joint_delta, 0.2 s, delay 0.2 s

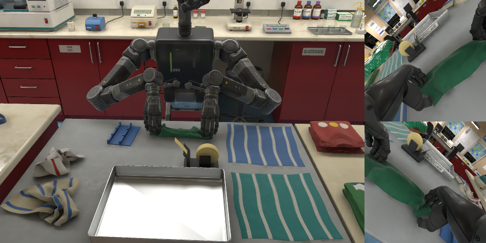R joints 62 35 -56 132 30 -103 64, 452 -100 817, 7 2 -100, 99 9 7, 42, tips 15 19 124, 21 76 125, 4 76 125, -12 76 122, -28 79 109. L joints 61 35 -54 129 30 -101 61, 469 104 816, 7 -1 -100, -99 9 -7, 42, tips 15 -18 124, 21 -76 125, 4 -75 126, -12 -76 122, -28 -78 109. Torso joints 170. Base. Camera 1590 65 1520, -86 -5 -51, -5 100 0

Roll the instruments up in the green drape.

R499501499497497504498459t503532490i499483496m501491497r500493500l500493500 L500500500496500503498458t503466490i500519496m500511497r500508500l500507500 B500500500
